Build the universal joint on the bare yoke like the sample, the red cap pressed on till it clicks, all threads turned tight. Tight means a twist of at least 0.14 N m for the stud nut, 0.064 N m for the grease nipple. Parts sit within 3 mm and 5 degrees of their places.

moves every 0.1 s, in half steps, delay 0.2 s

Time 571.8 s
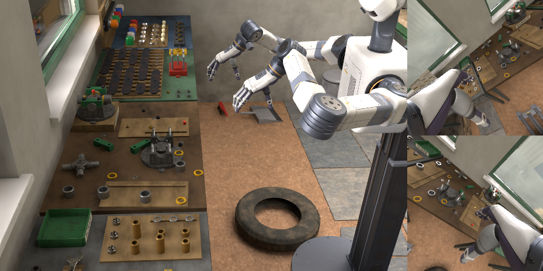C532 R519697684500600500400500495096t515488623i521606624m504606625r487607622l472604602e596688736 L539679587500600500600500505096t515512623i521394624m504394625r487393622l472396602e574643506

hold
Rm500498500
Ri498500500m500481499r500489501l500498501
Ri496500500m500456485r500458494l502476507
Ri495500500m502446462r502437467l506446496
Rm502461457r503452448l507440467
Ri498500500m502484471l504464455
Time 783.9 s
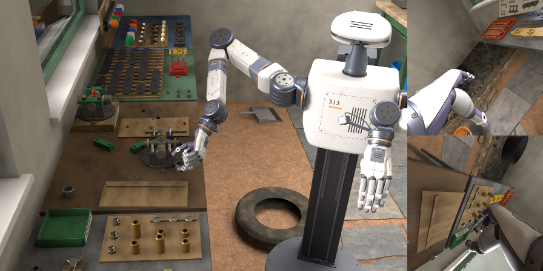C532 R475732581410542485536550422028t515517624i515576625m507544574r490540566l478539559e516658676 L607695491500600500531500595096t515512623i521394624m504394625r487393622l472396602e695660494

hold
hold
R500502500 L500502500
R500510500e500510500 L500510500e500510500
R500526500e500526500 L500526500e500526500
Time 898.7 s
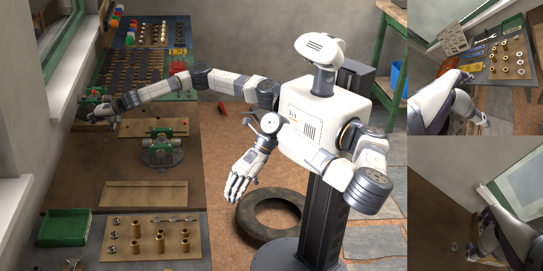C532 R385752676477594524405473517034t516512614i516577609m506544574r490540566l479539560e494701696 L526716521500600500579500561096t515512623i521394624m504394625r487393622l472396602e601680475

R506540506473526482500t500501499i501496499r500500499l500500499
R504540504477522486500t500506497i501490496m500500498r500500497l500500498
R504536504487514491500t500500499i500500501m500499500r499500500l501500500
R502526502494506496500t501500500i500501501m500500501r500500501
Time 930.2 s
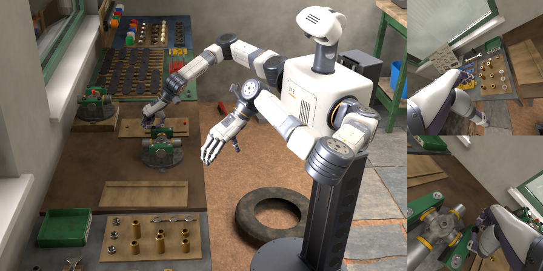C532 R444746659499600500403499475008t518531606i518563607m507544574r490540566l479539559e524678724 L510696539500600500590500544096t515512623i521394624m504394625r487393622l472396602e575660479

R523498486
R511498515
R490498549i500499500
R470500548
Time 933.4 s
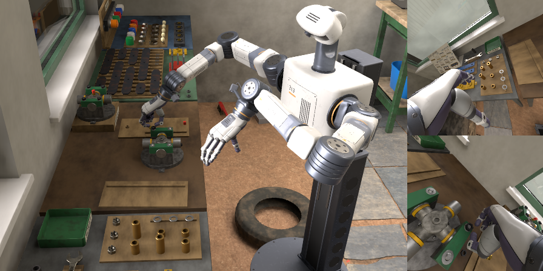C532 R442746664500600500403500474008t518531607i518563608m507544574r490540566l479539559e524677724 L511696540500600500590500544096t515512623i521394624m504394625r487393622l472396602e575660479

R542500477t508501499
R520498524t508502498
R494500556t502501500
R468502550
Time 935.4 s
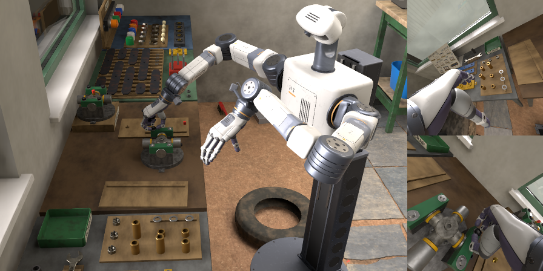C532 R446745657499600500404499474008t516530607i518563608m507544574r490540566l479539559e524677724 L510696540500600500590500544096t515512623i521394624m504394625r487393622l472396602e575660479

R460504523t499500500
R479500466
R507500440
R529502456
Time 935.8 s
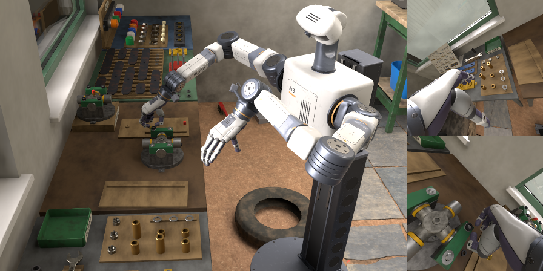C532 R442746664500600500403500474008t518531606i518563608m507544574r490540566l479539559e525677724 L510696540500600500590500544096t515512623i521394624m504394625r487393622l472396602e575660479

R540506481t508501501
R524504496t514499502
R495498512t509500500
R487500513t502500500
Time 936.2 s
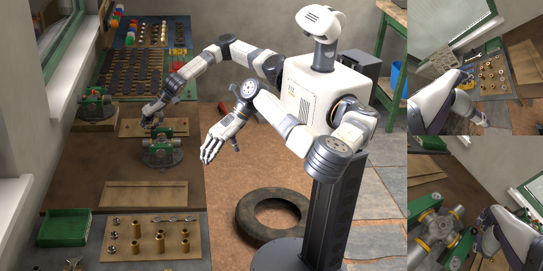C532 R445746658500600500404500474008t512531606i518563608m507544574r490540566l479539559e524678724 L510696540500600500590500544096t515512623i521394624m504394625r487393622l472396602e574660479

Rt499500500
Rt498500500
R498500502t497501500
R498500500500496500500i500495500
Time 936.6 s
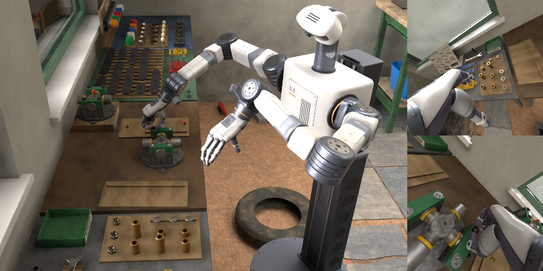C532 R444746659500600500403500474009t520530607i518563608m507544574r490540566l479539559e524677724 L510696539500600500590500545096t515512623i521394624m504394625r487393622l472396602e575660479

R498502500500478498500
R500504500500458498500t500501499i500498500
R500502500500448500500t501510496i501493496m500500499r500500498l500500499
R500502500500450500500t502518491i503486491m500500497r500500497l500500498
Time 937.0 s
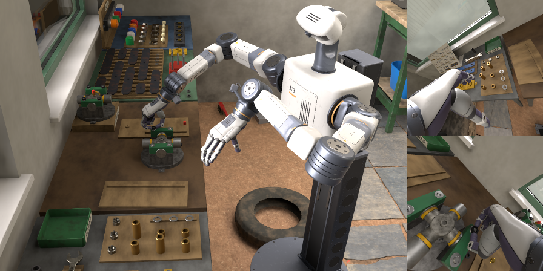C532 R444746660500600500405500468007t517530607i518561608m507544574r490540566l479539559e524677724 L511696539500600500590500544096t515512623i521394624m504394625r487393622l472396602e575660479

R500502500500468500500t502515493i503488493r500500497l500500497
R500500500500488502500t501515493i503486492m500500497r500500497
Rt500515492m500500497r500500497l501501498
R500502498500502500500t500516492i500484491m500500497r500500497l501501498
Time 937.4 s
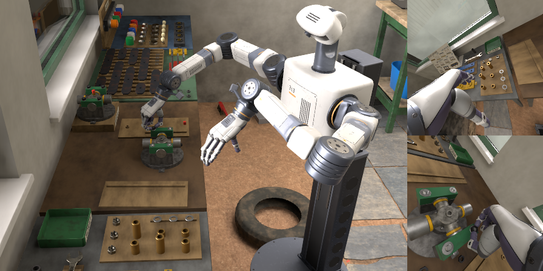C532 R444746660500600500420500440005t519533606i519560608m507544572r490540564l479539557e525677724 L510696539500600500590500544096t515512623i521394624m504394625r487393622l472396602e575660479

R502502498500522498500t501516491m500500497l500501498
R502502498500542498500t501517491i499483490m500500497r500501498l500501498
R502502500500552500500
R500502500500556500500t503518489i500482488m500500498r500501498
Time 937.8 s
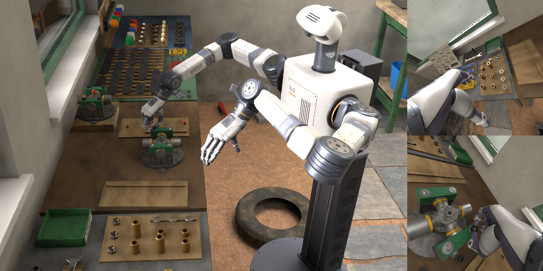C532 R444746660500600500417500444004t518533606i522560608m507544568r490540560l479540554e525677725 L511696539500600500590500544096t515512623i521394624m504394625r487393622l472396602e575660479

R500504500500556500500
R500502502500556500500t505519489i502481487r500501499l500500499
R500502504502556500500
R500502504502554500500t507521488i503480486r500501499
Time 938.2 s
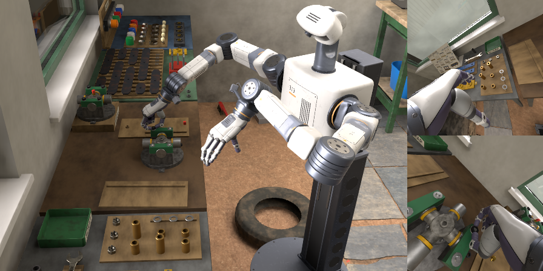C532 R444746660500600500402500479005t514533606i520561608m507544565r490541558l479541553e524678724 L511696539500600500590500544096t515512623i521394624m504394625r487393622l472396602e575660479

R500502506500536500500
Rt509522487i504479485m500501499
hold
Rt509523486i504478484r500500499l500501499
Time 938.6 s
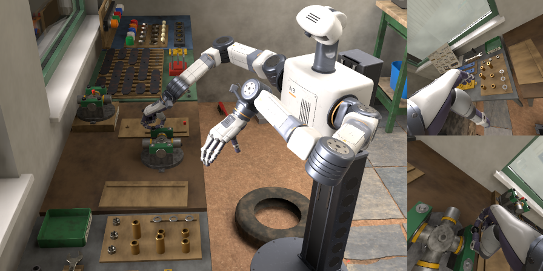C532 R444746659500600500401500512005t513533607i519561609m507544565r490542557l478541552e520680721 L510696539500600500590500544096t515512623i521394624m504394625r487393622l472396602e575660479

R500502504502506500500
R500502504502524500500t508524485i504477483m500500499
R500502504500546500500
R500502504500556500500
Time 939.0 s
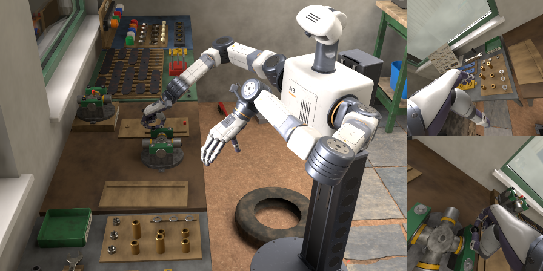C532 R444746659500600500401500513005t514533607i519561609m507545564r490542557l478542551e520681721 L510696539500600500590500544096t515512623i521394624m504394625r487393622l472396602e575660479

R500502504500554500500
R500502506500536500500t511524484i504477483r499501499
hold
hold
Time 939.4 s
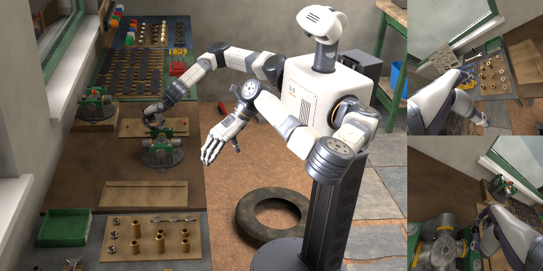C532 R445746659500600500411500545005t512533607i519561609m507545563r490542557l478542551e514685716 L510696539500600500590500544096t515512623i521394624m504394625r487393622l472396602e575660479

R502504506502526500500e483502485
R502504504502548500500
R502504504500558500500
R498504500500554500500
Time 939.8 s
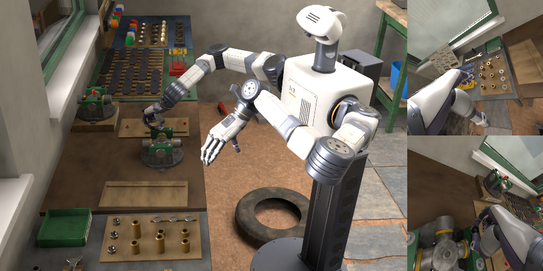C532 R445746659500600500416500555005t512533607i519561609m507545563r489543556l478542551e512686714 L511696539500600500590500544096t515512623i521394624m504394625r487393622l472396602e575660479

R494502498500534500500t509525484i505479484
R490502495
hold
hold
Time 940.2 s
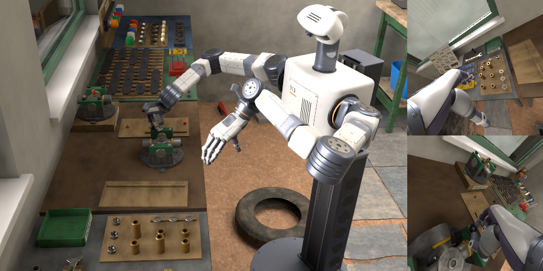C532 R446746660500600500440500580005t516533607i518559608m507545563r489543556l478542551e507689709 L511696540500600500590500544096t515512623i521394624m504394625r487393622l472396602e574660479

Rt504513493i502489493
Rt499500500i500499500
Rt500498500i500502500
Rt501495500i500504500
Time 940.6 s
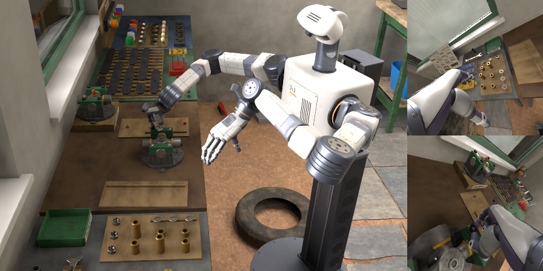C532 R446746660500600500440500580005t516533607i518559608m507545563r489543556l478542551e507689709 L511696540500600500590500544096t515512623i521394624m504394625r487393622l472396602e575660479

Rt501493500i499507500m500499503r500499502l500499501
Rt502494500i499507500m500499506r500500504l501498505
Rt501499500i499503500m500498507r500499504l500499503
Rm500500506l501499505
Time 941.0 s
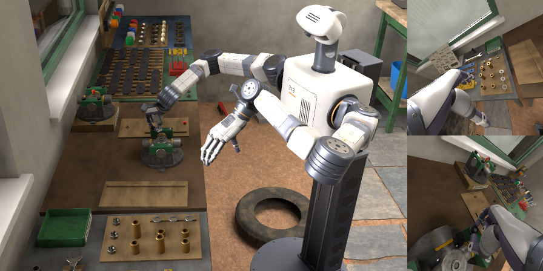C532 R445746660500600500440500580012t516528607i518564608m507545564r489543556l478542551e506689708 L510696539500600500590500545096t515512623i521394624m504394625r487393622l472396602e575660479

Rm500500505r501497504l501499504
Rl501499503
Rr500499504l500500502
Rt500501500l500500501
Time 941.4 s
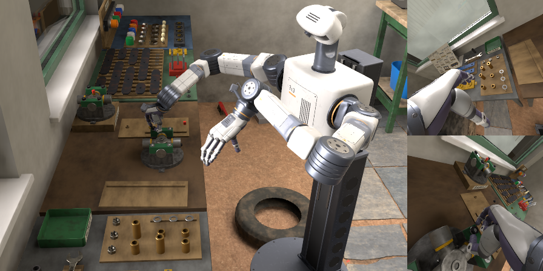C532 R445746660500600500440500580014t517526607i517567608m507543572r490541561l478540557e506689708 L510696539500600500590500544096t515512623i521394624m504394625r487393622l472396602e575660479

hold
R500494500r500500501
R500484500
R500468500
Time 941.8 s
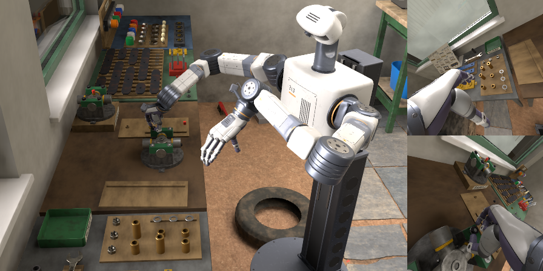C532 R445746660500600500440500580013t517527607i517567608m507543574r490540565l478539559e507689708 L510696539500600500590500544096t515512623i521394624m504394625r487393622l472396602e575660479

R500452500
R500444500
R500450500
R500466500
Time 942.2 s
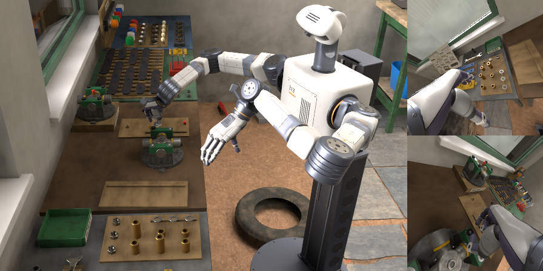C532 R445738660500600500440500580013t517527607i517567608m507543574r490540566l478539559e507688708 L510696539500600500590500544096t515512623i521394624m504394625r487393622l472396602e575660479

R500484500
hold
hold
B500500501
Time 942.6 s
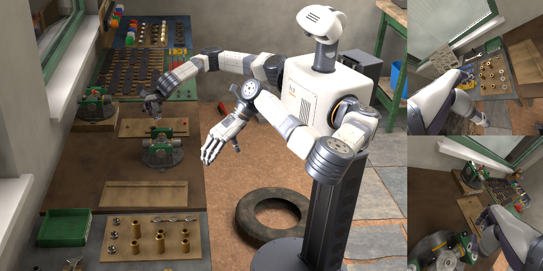C532 R445732660500600500440500580013t517527607i517567608m507543574r490540566l478539559e506686709 L510696539500600500590500544096t515512623i521394624m504394625r487393622l472396602e575660479

B500500509
B500500524
B500500540
B500499553
B500499562
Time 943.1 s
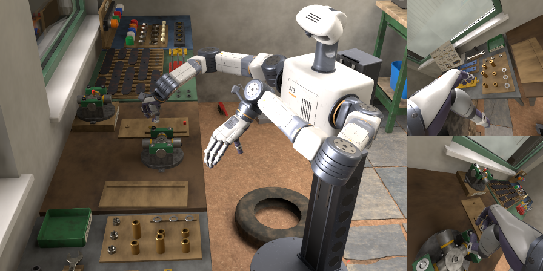C532 R442732652500600500437500577013t517527607i517567608m507543574r490540566l478539559e503686705 L514696535500600500587500549096t515512623i521394624m504394625r487393622l472396602e579660478

B500501566
B500501565
B500500560
B500499550
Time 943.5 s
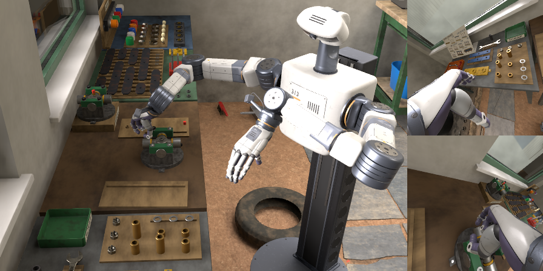C532 R437732619500600500423500564013t517527607i517567608m507543574r490540566l478539559e487686684 L530696518500600500576500565096t515512623i521394624m504394625r487393622l472396602e603660474

B500500536
B500500521
hold
hold
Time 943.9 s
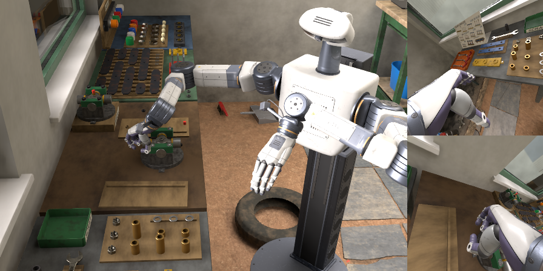C532 R438732595500600500415500553013t517527607i517567608m507543574r490540566l478539559e477686664 L543696508500600500567500574096t515512623i521394624m504394625r487393622l472396602e624660475

hold
hold
hold
R499500518500502500500
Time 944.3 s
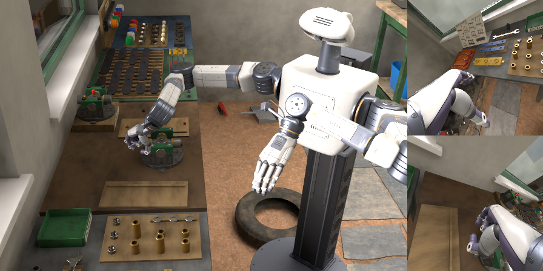C532 R437732595500600500415500552013t517527607i517567608m507543574r490540566l478539559e476686663 L543696508500600500566500575096t515512623i521394624m504394625r487393622l472396602e626660476

R497500544500506500500
R492500578500512500500
R490500602500516500500
R489498617500518500500
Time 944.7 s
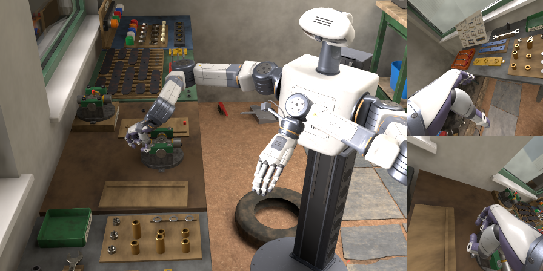C532 R437732601500600500416500555013t517527607i517567608m507543574r490540566l478539559e478685667 L543696508500600500566500575096t515512623i521394624m504394625r487393622l472396602e626660476

R488498623500520500500
R488500625500520500500
R488500625500520500500
R488500623500520500500
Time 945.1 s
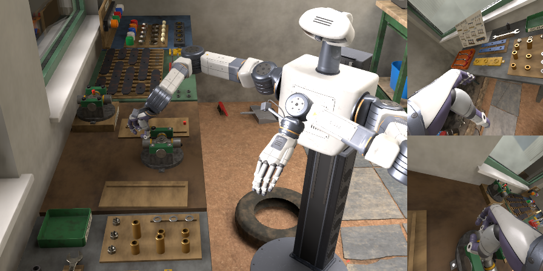C532 R435732626499600500425500566013t517527607i517567608m507543574r490540566l478539559e486677683 L543696508500600500566500575096t515512623i521394624m504394625r487393622l472396602e626660476

R488500623500520500500
R487500623500518500500e555462544
R486498625500520500500e551470538
R488500623500520500500
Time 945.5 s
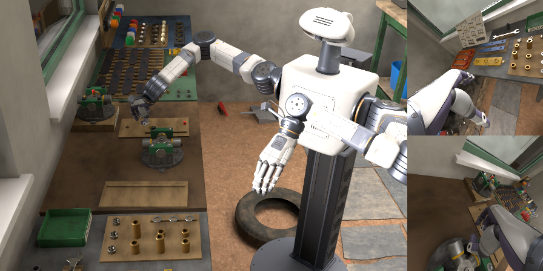C532 R432732653499600500435500576013t517527607i517567608m507543574r490540566l478539559e498666696 L543696508500600500566500575096t515512623i521394624m504394625r487393622l472396602e626660476

R488500625502520500500
R488500623502518500500
R487500621500518500500
R487508617500520500500
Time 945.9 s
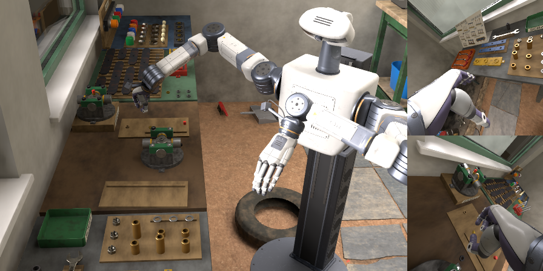C532 R430732680500600500447500585013t517527607i517567608m507543574r490540566l478539559e508660703 L543696508500600500566500575096t515512623i521394624m504394625r487393622l472396602e626660476

R489518612500520500500
R490536606502518500500
R490552604502518500500
R490566602500518500500
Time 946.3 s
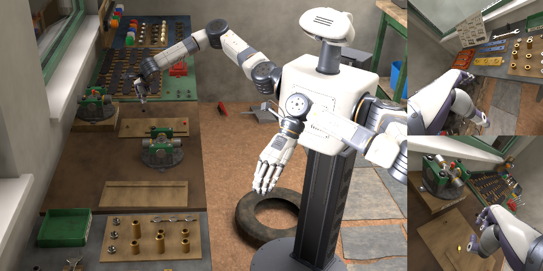C532 R427735705500600500459500591013t517527607i517567608m507543574r490540566l478539559e512657705 L543696508500600500566500575096t515512623i521394624m504394625r487393622l472396602e626660476

R488570601500520500500
R488572601502520500500
R490572598502518500500
R491568586500516500500
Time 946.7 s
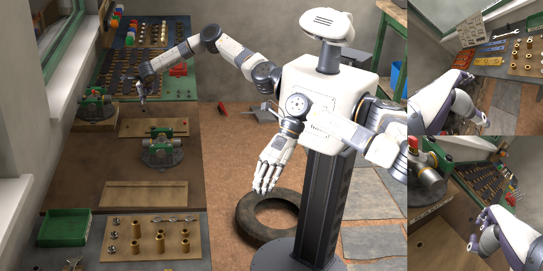C532 R425749727500600499473501596013t517527607i517567608m507543574r490540566l478539559e507661703 L543696508500600500566500575096t515512623i521394624m504394625r487393622l472396602e626660476

R493560566500514500500
R495544538502508502500
R497526514
R500512504
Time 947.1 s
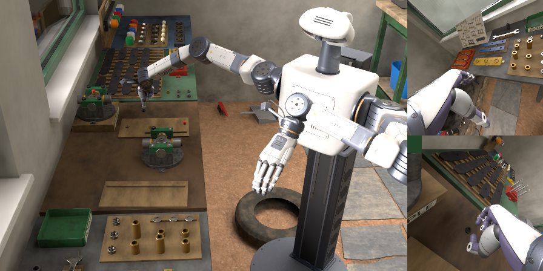C532 R424762744500600499483501599013t517527607i517567608m507543574r490540566l478539559e497671695 L543696508500600500566500575096t515512623i521394624m504394625r487393622l472396602e626660476

R500504500
hold
hold
hold
hold
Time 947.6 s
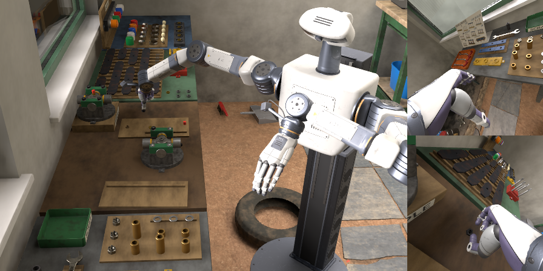C532 R423765745500600500484500599013t517527607i517567608m507543574r490540566l478539559e494674693 L543696508500600500566500575096t515512623i521394624m504394625r487393622l472396602e626660476

hold
R502512500500502500500
R502526498
R500532498
R500528500
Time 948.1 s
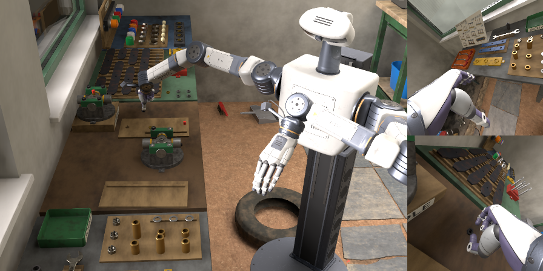C532 R424766745500600500484500599013t517527607i517567608m507543574r490540566l478539559e494675692 L544696508500600500566500575096t515512623i521394624m504394625r487393622l472396602e626660476

R500520502
R500514500
R502506500
Rt500499499i500501500
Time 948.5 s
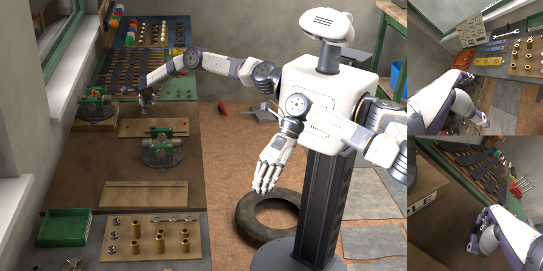C532 R424772745500600500484500599013t517527607i517566608m507543574r490540566l478539559e491678689 L543696508500600500566500575096t515512623i521394624m504394625r487393622l472396602e626660476

hold
Rt500499500
Rt500504500i500496501
hold
Ri500496501
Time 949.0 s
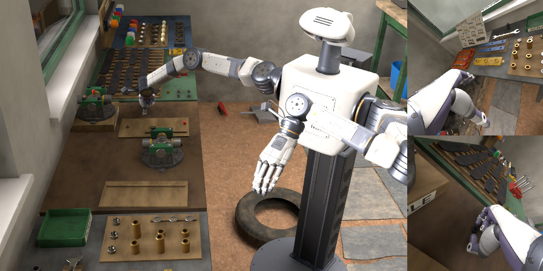C532 R424772745500600500485500599013t517527606i518566607m507543574r490540566l478539559e491679689 L543696508500600500566500575096t515512623i521394624m504394625r487393622l472396602e626660476

Rt500503500i500496500
Ri500495500
Rt500500501i500498500
Rt500500499i500498499
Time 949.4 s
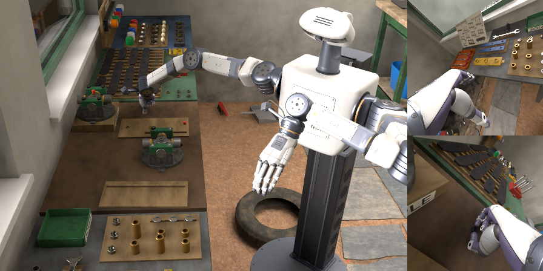C532 R424772745499600500485499599006t517532606i518561607m507543574r490540566l478539559e491679689 L544696508500600500566500575096t515512623i521394624m504394625r487393622l472396602e626660476

Rt501504498i501496498m500500497r500501498l501500498
Rt501507497i501494497r500500497
Rt501506497m500500497r500500497l501500497
Rt501507497i501492497m500500497r500500497
